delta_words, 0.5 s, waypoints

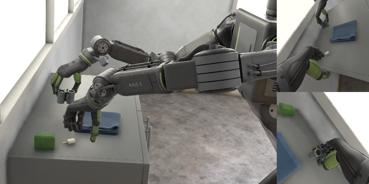R -224 518 1297, -15 99 4, -89 -12 -44, 34, tips 17 24 124, 20 74 125, 3 72 126, -13 71 121, -28 71 109. L -108 507 981, -3 100 4, 65 5 -76, 59, tips 15 -10 125, 21 -83 126, 4 -83 125, -13 -84 122, -27 -86 109. Camera 594, 3 35 94, 100 -9 0

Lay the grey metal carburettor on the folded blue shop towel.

R right 30 up 6 near 27 tipright 1 close 15t498533487i500488498m501484494r500495499l500500500 L left 12 down 5 away 17 tipnear 1 cw 2 open 1t500500500i500499499m500500500r500500500l500500500
